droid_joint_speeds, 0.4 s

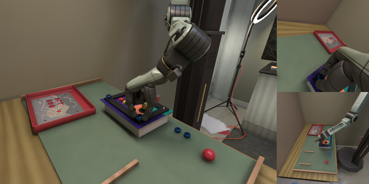R joints -68 28 58 -35 -98 108, 397 451 894, 0 0 -100, 74 -67 0, 6, tips 21 38 149, 21 73 150, 8 54 76, -14 52 67. Torso joints 813. Base. Camera 525 861 1166, -26 -87 -41, -96 27 3

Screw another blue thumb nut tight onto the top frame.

[0.03, 0.21, -0.37, 0.13, -0.13, 0.52, 1.00, 0.000, 0.000, 0.000, 0.000, 0.000, 0.000, 0.000, 0.000, 0.000, 0.000, 0.000, 0.000, 0.000, 0.000, 0.000, 0.000]
